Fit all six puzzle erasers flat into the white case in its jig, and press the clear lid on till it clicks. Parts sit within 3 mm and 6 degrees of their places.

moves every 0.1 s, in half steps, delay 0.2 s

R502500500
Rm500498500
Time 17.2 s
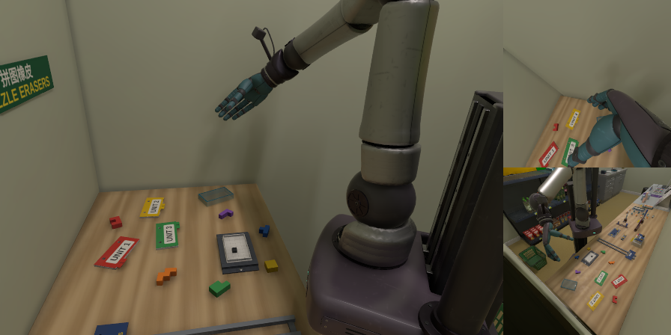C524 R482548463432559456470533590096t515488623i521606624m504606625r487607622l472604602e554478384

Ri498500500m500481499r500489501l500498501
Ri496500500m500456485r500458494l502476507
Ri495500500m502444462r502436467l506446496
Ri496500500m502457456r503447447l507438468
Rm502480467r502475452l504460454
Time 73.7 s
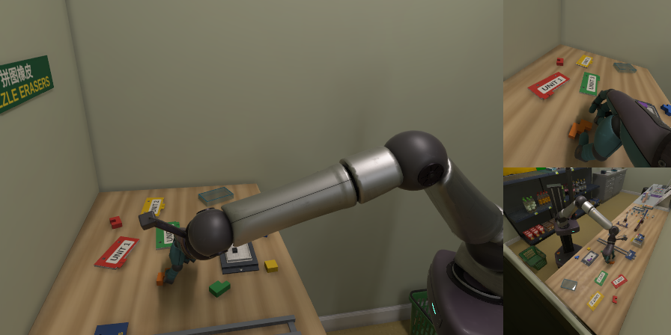C524 R456620388459591500491496600023t516520606i516573607m506544574r490540566l479539560e565546372

R502520500t500498500i500499500m499500500r499500500l500499500
R502514502t500501500i500496499m500500499r500500499l500500499
R502506502500500500500t501499501i500501501m500500501r500500501l500500501
Rm500500501
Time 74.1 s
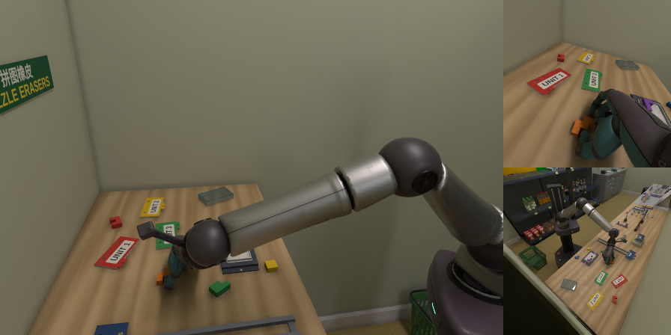C524 R456624388459591501491495599021t516521606i517571607m506544573r490540565l479539559e564548371

R502498502
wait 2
Rt500505500i500495500
hold
Ri501495500
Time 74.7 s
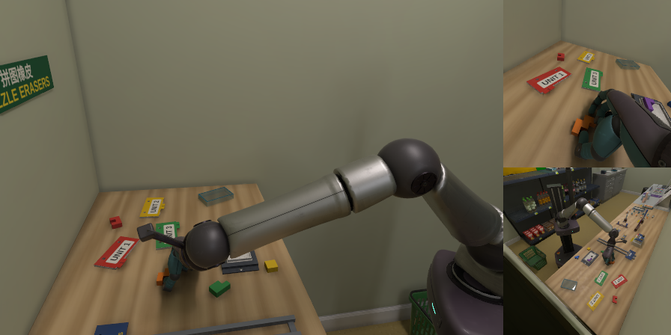C524 R456625388459591501491495599021t517522607i517572608m506544574r490540566l478539560e564548371

Ri501495500
Rt500501500i501495500
Rt499497500i500495500
Rt500499499i500499499
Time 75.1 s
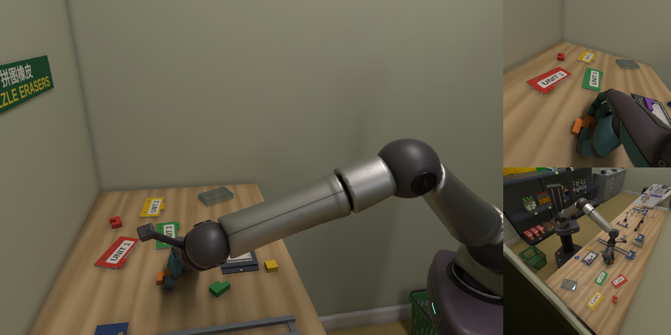C524 R456625388459591501491495599013t517526607i518566608m506544574r490540566l478539560e564548371

Rt500503498i500497498m500500499r500500499l501500499
Rt501508498i501495497m500500497r500500497l501500497
Ri501493497
R502488502t500507498i501492497m500500497r500500497
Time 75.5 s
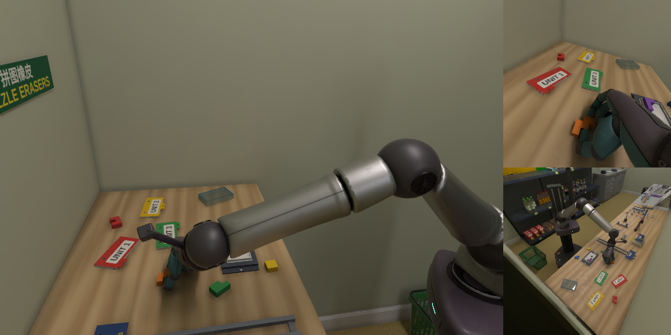C524 R456625388459591501491495599012t517526606i518564607m506544574r490540565l479539559e564548371

R502472502i501491497m500500497r500500497l501500498
R513452509t500507497m500500497l501500498
R531438525500498500500m500500497r500500497l500500498
R556436546500496500500m500500497r500500497l500500498
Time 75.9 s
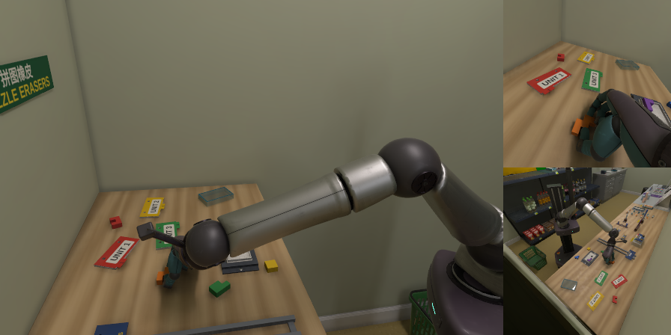C524 R456623388459591501491495599011t517528607i518564608m506544570r490540562l479539556e565546372

R580444567498494502500
R598460579498494502500m500500497r500501498l500501498e581412541
R609474586498494500500
R611488588500494500500
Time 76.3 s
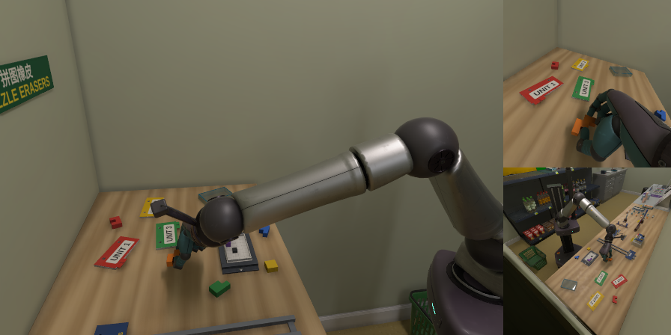C524 R464613395458591500489495599011t517528607i518564608m506544566r491540559l479539554e575534376

R609498586500494500500m500501498r499501499l500501499
R600506579500494500500
R589514570500494500500
R571522556i502491496r500501499l500501499
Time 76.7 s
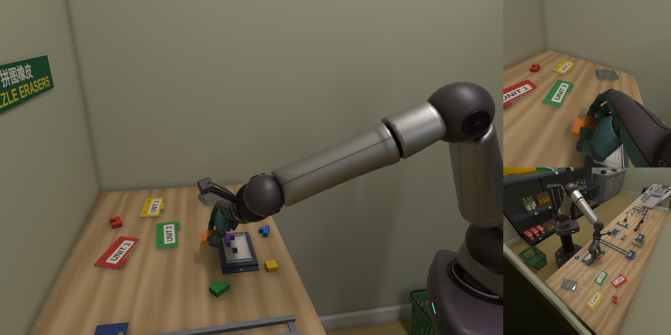C524 R482611409458591498486495599011t517528607i518564608m506544564r490541557l479541552e589523382

R551530540
R533528524
R518520512
hold
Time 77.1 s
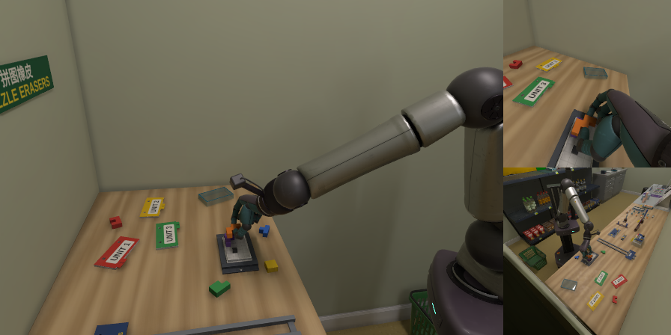C524 R492615418458591497483495598011t517528607i518564608m506545563r490542556l478542551e593520383

hold
hold
hold
R502500500498502500500
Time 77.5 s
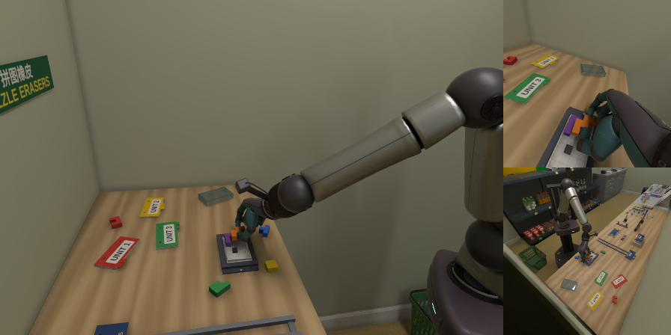C524 R494617419458591497483495598011t517528607i518564608m506545563r490542556l478542551e593520383

R500502500498504500500
R500506500
R500508502
R502510500500502500500
R500510500
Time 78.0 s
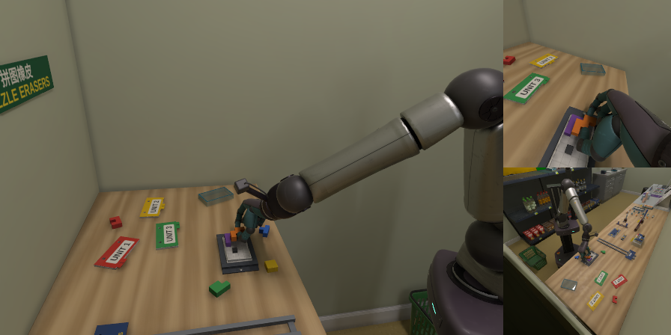C524 R493618419458591497485496599011t517528607i518564608m506545563r490542556l478542551e592521383

R500512500
R500512502
R502512504
R504510504
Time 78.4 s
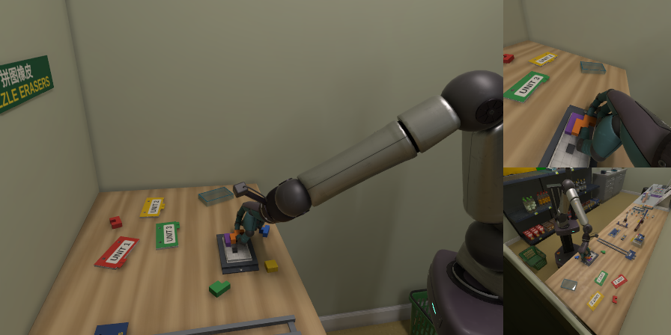C524 R493620419458591498486496599011t517528607i518564608m506545563r490542556l478542551e591522382

R504506504
hold
hold
hold
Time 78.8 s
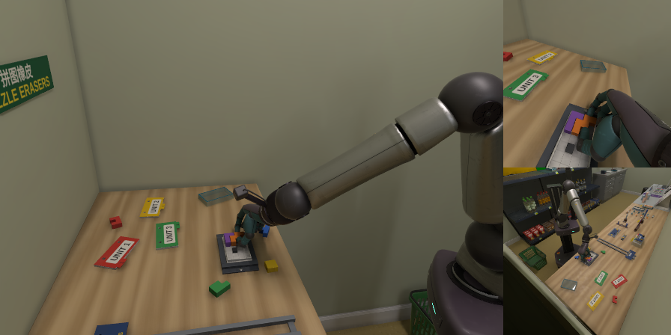C524 R493622419458591498486496599011t517528607i518564608m506545563r490542556l478542551e590522382

Rt500503498i501495498
Rt499500500i500499500
Rt500498500i500502500
Rt499495501i499504500
Rt499490500i498512499m500499503r500499502l500499501
Rt498486501i497516499m500500506l500500503
Rt498492500i498511499m500500506r500499506l500499504
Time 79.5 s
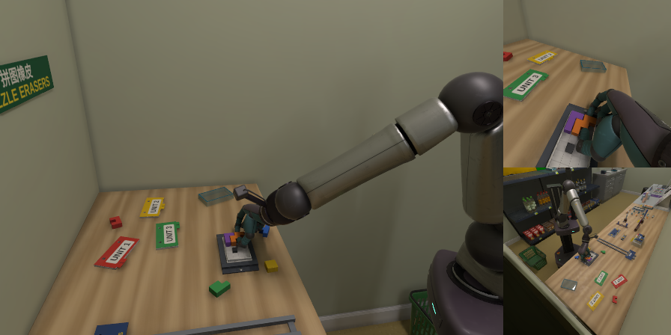C524 R493622419458591498486496599016t517525607i518567608m506545563r490542556l478542551e590522382

Rt500497500i500504500m500500506r500499504l500499503
Ri500499500m500499505l501498505
Rm500499505r500500502
Rr500500502l501499503
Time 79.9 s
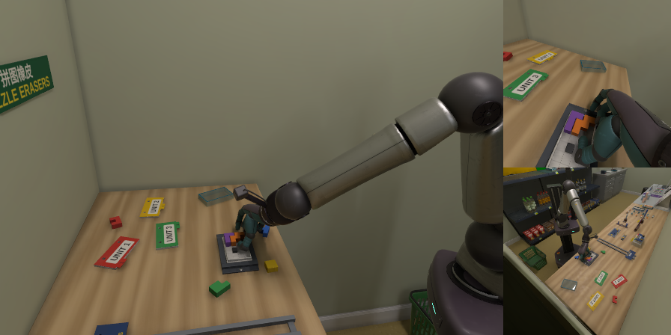C524 R493622419458591498486496599032t515515608i516579608m506544570r490540561l478540555e590522382

Rr500500502l500500502
R502488500r500500502
R502470500r500500502l500500501
R501458492500504500500r500500502
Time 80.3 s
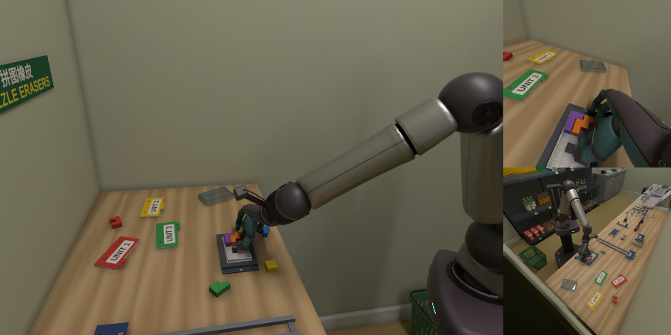C524 R493622419458591498486496599031t516515608i516578608m506543574r490540564l478539559e590522382

R500458480500512500500
R494466462500524500500
R489472445500536500500
R486480431500544500500
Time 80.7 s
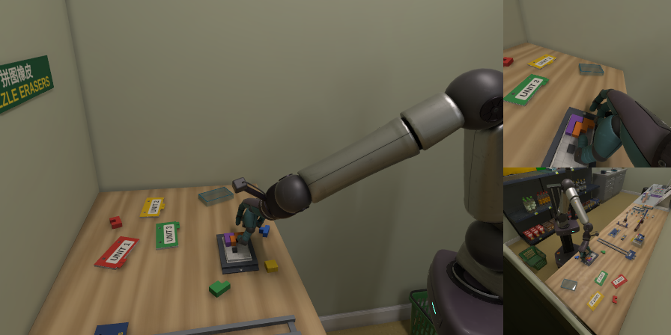C524 R493615417458591500491496600031t516515608i516578608m506543574r490540566l479539560e592521381

R485484423500548500500
R484490419500550500500e449538460
R486494419500550498500
R486496419500550498500
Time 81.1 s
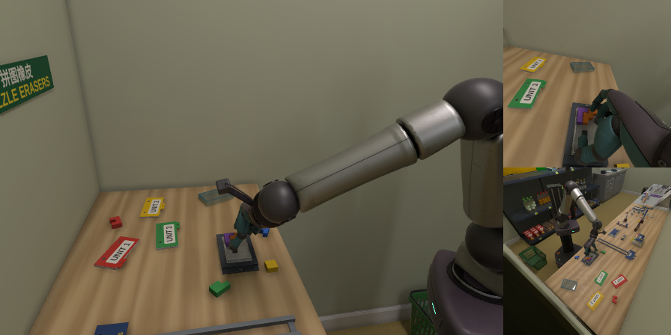C524 R490612405459591511516496599031t516515608i516578608m506543574r490540566l479539560e587525375

R486498417500550500500
R486502417500550500500
R486504419500550500500
R487508423500548498500
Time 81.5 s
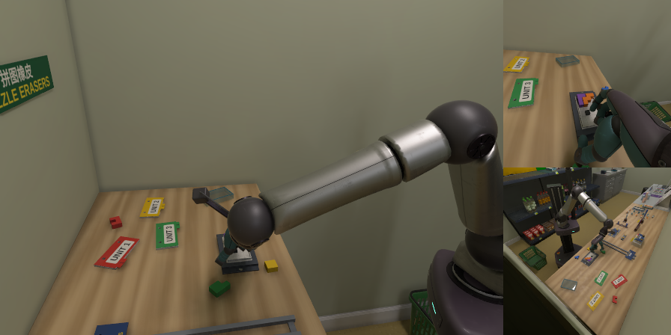C524 R488612392464591522543496590031t516515608i516578608m506543574r490540566l479539560e577534368

R489512427500546498500
R493520438500538500500
R495526454500528500500
R499524474500518500500
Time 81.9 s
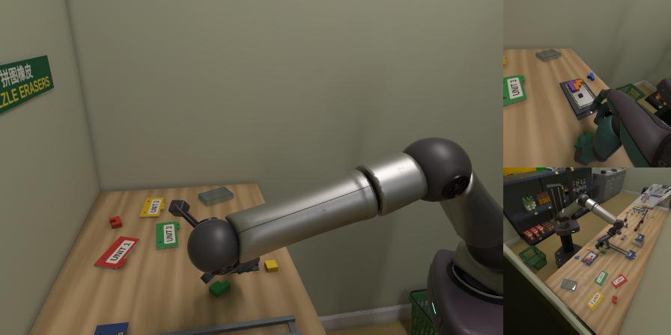C524 R486614380472591530565495576031t516515608i516578608m506543574r490540566l479539560e567548361

R501516488
hold
hold
hold
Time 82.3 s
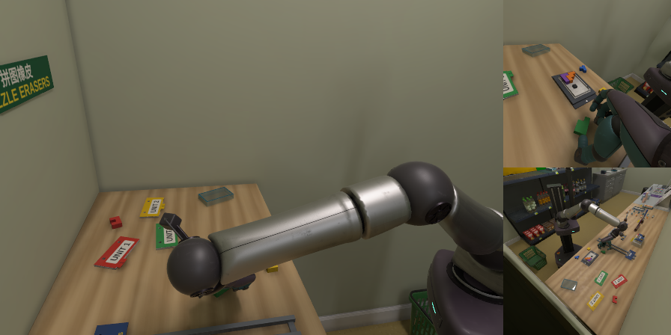C524 R485617377475591532571495570031t516515608i516578608m506543574r490540566l479539560e564553360

R507508507
R512518513498498500500
R512528515
R507530509
R504528504
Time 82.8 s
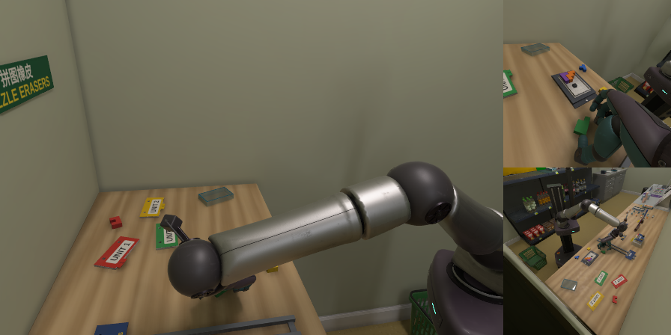C524 R486619378475591532571495571031t516515608i516578608m506543574r490540566l479539560e564552360

R502524502
hold
hold
hold
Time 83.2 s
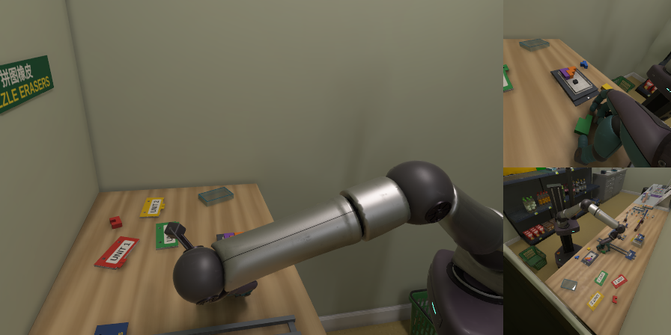C524 R486624379474591531570495571031t516515608i516578608m506543574r490540566l479539560e564553360

hold
Rt500505499i500495500
hold
Rt500504499i500495500
Rt501504500i501495500
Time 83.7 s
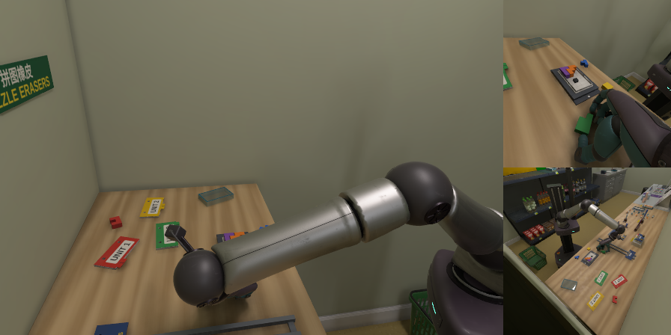C524 R486625379474591531570495571026t516518607i516575608m506543574r490540566l479539560e564553360

Ri501495500
Ri501495500
Rt499500499i500498499
Rt499503498i500496498m500500497r500500498l500500498
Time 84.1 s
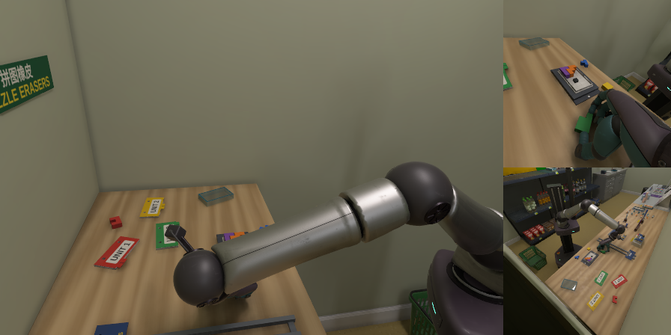C524 R486625379474591531570495571021t517521607i517571608m506543574r490540566l479539560e564553360

Rt500507498i501494497r500500497l501500497
Rm500500497
R502488500t501508498i501491498m500500497r500500497l501501497
R504470502m500500497r500500497
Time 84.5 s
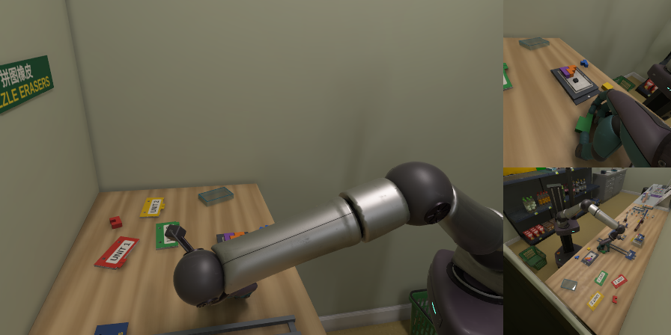C524 R486625379474591531570495571021t516521607i517570607m506543571r490540563l479539557e564553360

R505456505500494502500m500500497l500500498
R510450515500486502500m500500497r500500497l500500498
R513454527500476502500
R519460538500466502500m500500497r500501497l500501498
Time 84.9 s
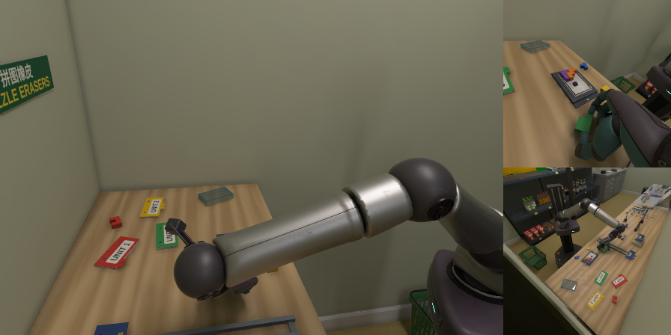C524 R487619379473591531569496573020t517521607i517570608m506543568r490540560l479540555e566550360

R521468546500456500500e560420529
R526476549500450500500t500508497m500500497l500501498
R526482551500448500500m500501498r499501498
R526488553500448500500
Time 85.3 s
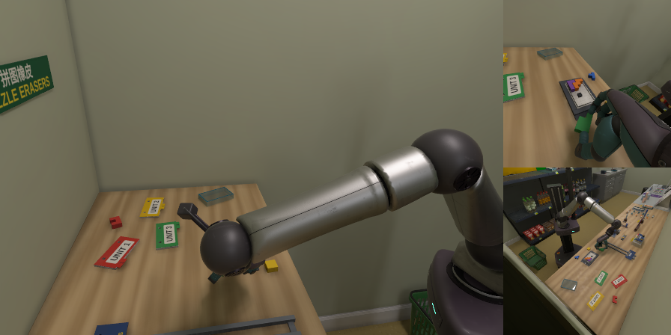C524 R489614386467591524551496586020t517521607i517570608m506544565r491541558l479541552e575537364

R526490553500448502500
R526494553500448502500m500501499r500502499l500501499
R526496553500450502500
R526500553500450500500
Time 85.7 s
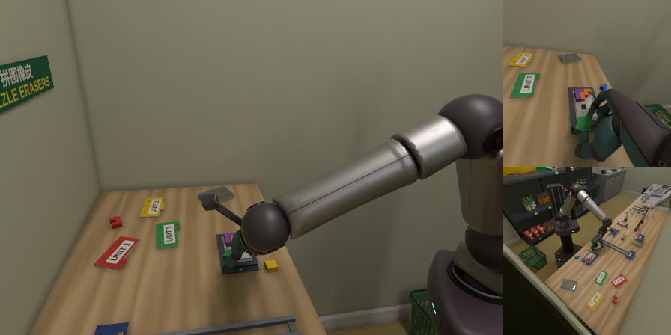C524 R493612394461591513524496597021t517521607i517570608m506545563r490542556l478541551e586526371

R524504552500450500500
R524508550500452500500
R521514542500460502500
R518522530500470502500
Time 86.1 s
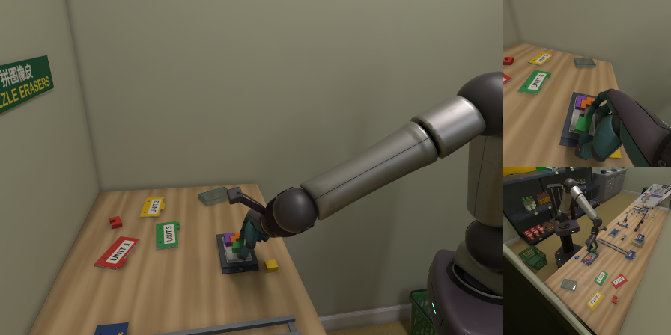C524 R496613402459591502496496600021t517521607i517570608m506545563r490543556l478542551e595520377

R512522519498482500500
hold
hold
hold
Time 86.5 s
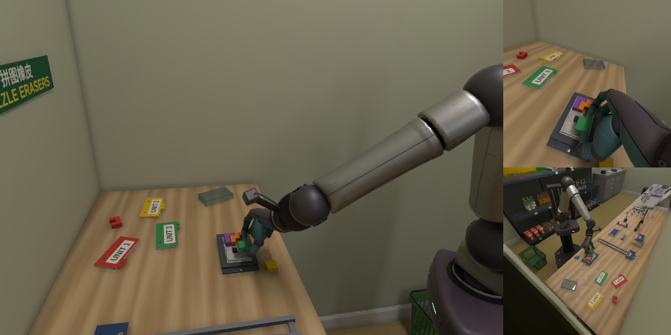C524 R498617405459591496483497598021t517521607i517570608m506545563r490543556l478542551e597519379

hold
R502500500502500500500
R502502502
R502506502
R502510502
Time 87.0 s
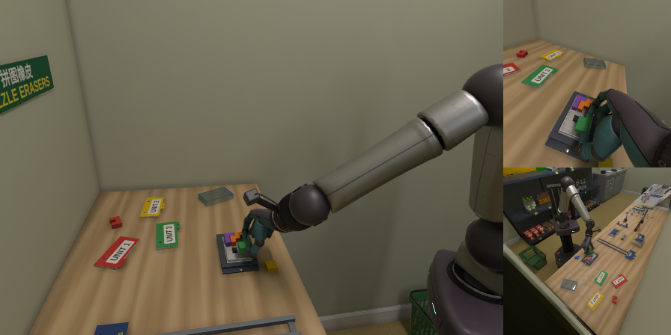C524 R498617405459591496482496598021t517521607i517570608m506545563r490543556l478542551e597519379

R502512500
R502512500
R502512502
R502512502
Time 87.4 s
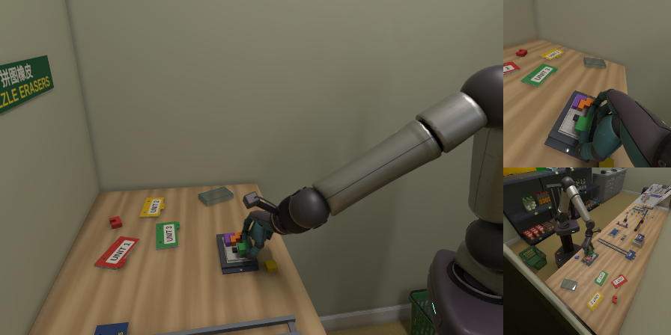C524 R498619405459591496482496598021t517521607i517570608m506545563r490543556l478542551e596519379

R504510502
R504510500
hold
R504504500
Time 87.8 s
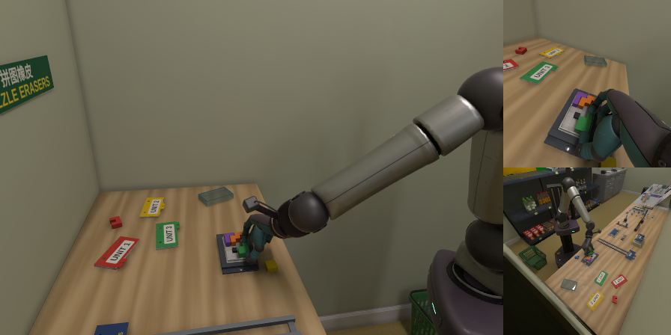C524 R498621405459591496482496598021t517521607i517570608m506545563r490543556l478542551e595520378

hold
hold
Rt499506498i501493497
Rt500502499i501497499
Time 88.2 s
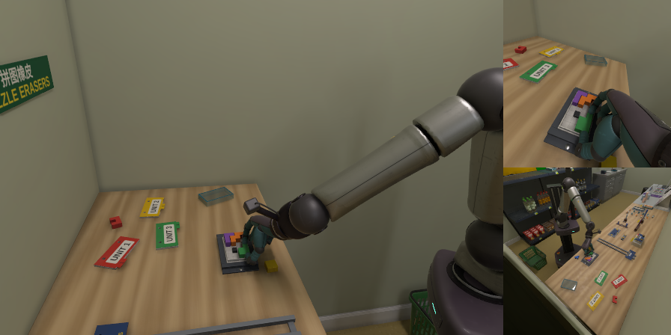C524 R498621405459591496482496598021t517522607i517570608m506545563r490543556l478542551e595520378

Rt500499500i500501500
Rt499496500i499503500
Rt498494501i499505500
Rt498493501i499507499m500499505r500498504l500498503
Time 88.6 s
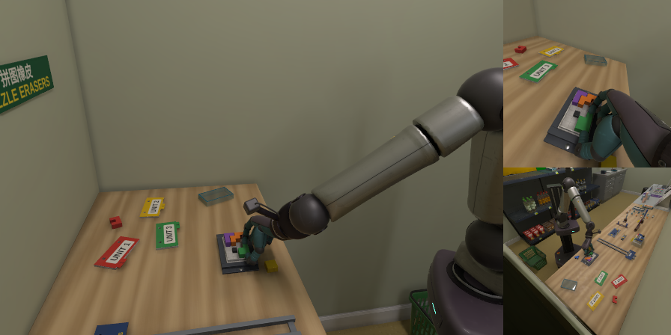C524 R498621405459591496482496598023t518521606i517572608m506545563r490543556l478542551e595520378

Rt497493501i499505499m500498507l500499503
Rt497494501i500502500m500499508r500498507l501498506
Rt499499500i500499500m500500506r500500504l501499503
R502496502t501502499m500500505r500500503
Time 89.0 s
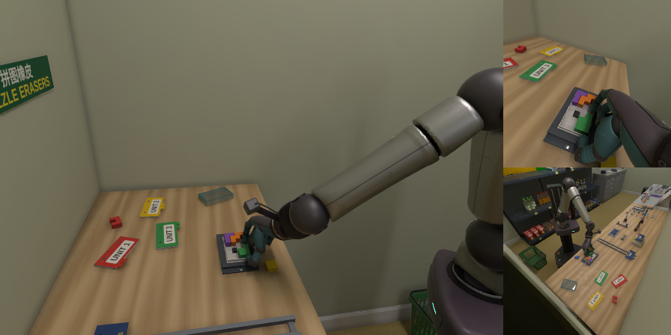C524 R498622405459591496482496598032t515514608i516579608m506543569r490541560l478541554e595520378

R502492502t501503499r500500502l500500502
R504478500r500500502
R510462497r500500502
R534456482501498494500r500500502l500500502
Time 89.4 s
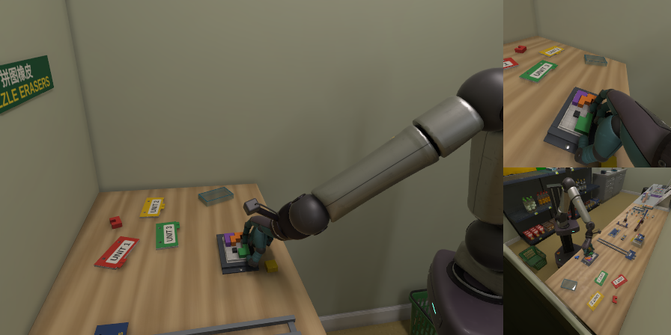C524 R498621405459591496482496598029t515516607i516577608m506543574r490541564l478540557e595520378

R561460467505494489500
R579476454504492483500r500499501
R583492452506490483500l501499501
R570510462504492485500
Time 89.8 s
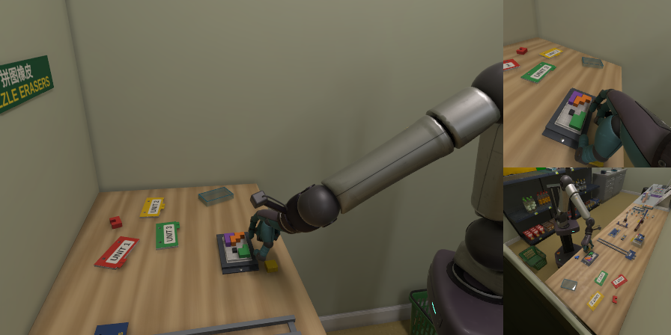C524 R506615401463593497480495598029t515516607i516577608m506543574r490541566l478540559e604516379

R551522472503494490500
R530520484
hold
hold
